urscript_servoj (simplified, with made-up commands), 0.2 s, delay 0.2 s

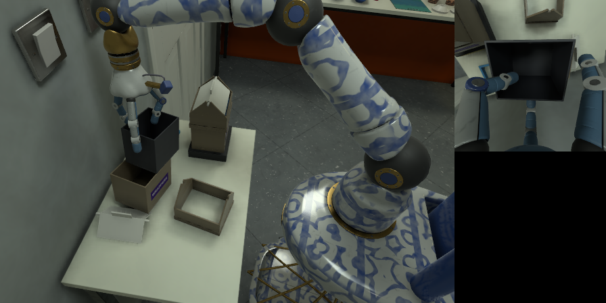R joints 18 47 35 61 -19 84 -42, 611 17 185, -11 9 -99, 59 81 1, 85, tips 0 -31 144, 77 45 144, -26 17 146. Torso joints 472. Camera 290 451 656, 16 -66 -74, -95 -30 6
servoj([0.3192, 0.8174, 0.6194, 1.0618, -0.3282, 1.4717, -0.7382])
rq_move(103)
set_thumb([0.000, -0.031, 0.144])
set_index([0.077, 0.045, 0.144])
set_middle([-0.026, 0.017, 0.146])
set_torso([0.472])

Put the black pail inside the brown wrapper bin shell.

servoj([0.3160, 0.7850, 0.6089, 1.0251, -0.2991, 1.5127, -0.6693])
rq_move(102)
set_index([0.076, 0.045, 0.143])
set_middle([-0.026, 0.018, 0.146])
